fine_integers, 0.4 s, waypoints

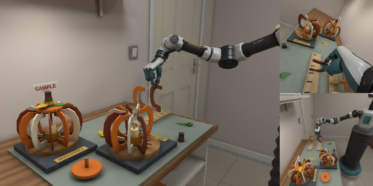R 488 -535 186, 1 18 -98, 97 24 5, 0, tips 15 37 124, 16 53 126, 6 44 65, -10 42 58, -22 41 53. Base. Camera 929 436 422, -34 -91 -25, -94 35 1
48819,-53494,18618,-18567,-23934,-2283,0,1494,3689,12427,1641,5269,12565,598,4427,6529,-987,4171,5846,-2169,4068,5320,0,0,0

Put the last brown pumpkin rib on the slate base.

52951,-47748,18831,-22452,-20728,-2603,0,1582,4365,12232,1735,4629,12353,598,4445,6483,-1000,4133,5848,-2144,4085,5298,-11,-11,0
